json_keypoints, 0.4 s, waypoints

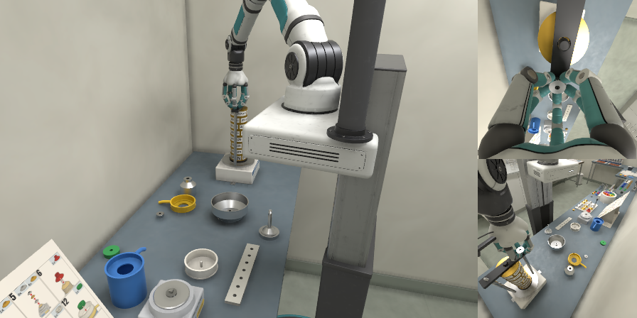R 465 -456 371, 0 0 -100, -80 60 0, 24, tips 0 -20 146, 19 -6 146, 11 16 146, -12 15 147, -19 -6 147. Base. Camera -96 858 749, 35 -84 -41, -92 -39 1
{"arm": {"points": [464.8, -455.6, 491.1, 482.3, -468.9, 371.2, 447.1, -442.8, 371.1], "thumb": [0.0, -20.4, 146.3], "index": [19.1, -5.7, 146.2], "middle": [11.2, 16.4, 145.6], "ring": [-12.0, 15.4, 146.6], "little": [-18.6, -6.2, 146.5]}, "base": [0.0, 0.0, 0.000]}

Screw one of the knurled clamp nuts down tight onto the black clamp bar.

{"arm": {"points": [464.6, -455.7, 492.0, 483.1, -467.8, 372.0, 445.8, -443.7, 372.0], "thumb": [0.0, -21.5, 146.4], "index": [20.1, -5.7, 146.2], "middle": [11.4, 17.5, 145.7], "ring": [-12.0, 16.4, 146.6], "little": [-19.6, -6.2, 146.5]}, "base": [-0.1, -0.3, 0.000]}
